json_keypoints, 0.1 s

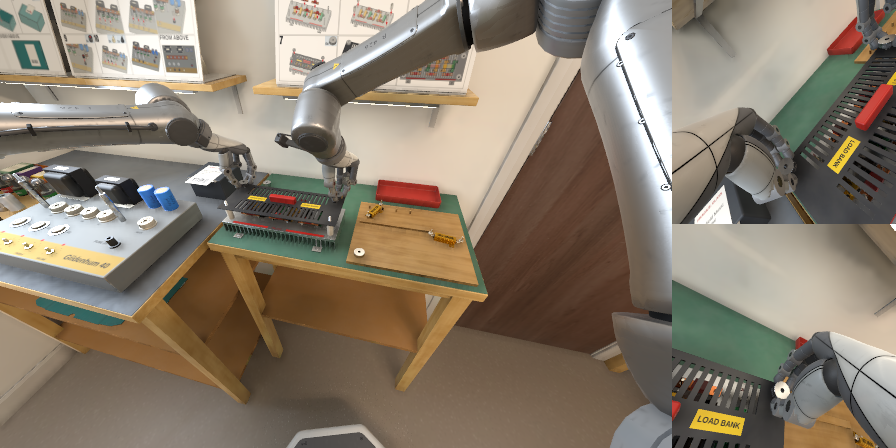R 632 -52 97, 0 0 -100, 83 -56 0, 18, tips 16 34 134, 26 69 136, 6 68 135, -11 44 62. L 717 211 98, -1 1 -100, -79 62 1, 19, tips 16 -35 134, 26 -69 135, 7 -69 135, -11 -44 64. Base. Head -5 41. Camera 139 -6 421, 75 -6 -65, -8 -100 0
{"right": {"points": [632.6, -52.0, 217.4, 616.5, -41.6, 97.4, 648.0, -62.8, 97.4], "thumb": [15.9, 34.2, 133.7], "index": [25.9, 68.6, 135.8], "middle": [6.4, 68.1, 134.9], "ring": [-10.8, 44.2, 62.5]}, "left": {"points": [718.0, 210.8, 218.2, 701.5, 223.3, 98.5, 731.8, 199.6, 98.0], "thumb": [16.0, -34.7, 133.7], "index": [25.7, -69.4, 135.2], "middle": [6.7, -69.4, 135.2], "ring": [-10.6, -44.2, 63.6]}, "base": [0.0, 0.0, 0.000], "head": [-0.082, 0.708]}

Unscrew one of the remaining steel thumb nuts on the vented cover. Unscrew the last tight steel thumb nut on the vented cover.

{"right": {"points": [633.0, -53.0, 217.5, 621.2, -50.8, 97.6, 644.1, -54.3, 97.5], "thumb": [16.9, 49.0, 128.9], "index": [24.1, 58.3, 132.3], "middle": [6.9, 61.8, 132.5], "ring": [-10.8, 44.4, 61.5]}, "left": {"points": [716.7, 210.7, 218.1, 704.8, 214.3, 98.2, 727.5, 207.6, 98.1], "thumb": [17.0, -48.1, 129.6], "index": [24.4, -62.4, 133.2], "middle": [6.6, -60.9, 132.1], "ring": [-10.6, -44.7, 61.7]}, "base": [-0.1, 0.2, 0.000]}
